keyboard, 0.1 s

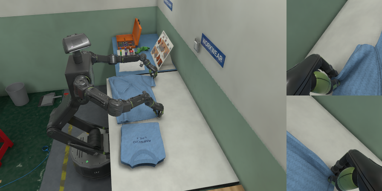R 90 1153 1249, 1 100 0, 98 -1 22, 0, tips 15 37 125, 21 50 126, 2 48 126, -12 47 122, -28 49 110. L 69 1151 1780, 1 100 1, -94 0 33, 0, tips 16 -39 125, 22 -53 126, 7 -51 126, -12 -47 121, -27 -49 109. Base. Camera 1173, -1 61 79, 100 2 0

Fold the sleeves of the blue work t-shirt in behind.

R> r2 l1 L> a1 r5 l1
